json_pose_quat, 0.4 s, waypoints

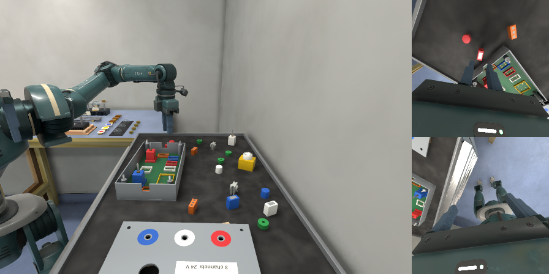R 284 52 1300, 0 0 -100, 0 -100 0, 110. L 171 550 1179, 0 0 -100, 97 -24 0, 27. Base. Camera 799 80 1457, -63 69 -37, 73 68 3
{"right": {"position": [0.284, 0.052, 1.300], "rotation": [0.001, -1.000, 0.000, 0.000], "gripper": 0.110}, "left": {"position": [0.171, 0.550, 1.179], "rotation": [0.002, -0.787, -0.617, -0.001], "gripper": 0.027}, "base": [0.000, 0.000, 0.000]}

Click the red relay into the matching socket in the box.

{"left": {"position": [0.168, 0.557, 1.158], "rotation": [0.007, -0.775, -0.632, -0.005]}}
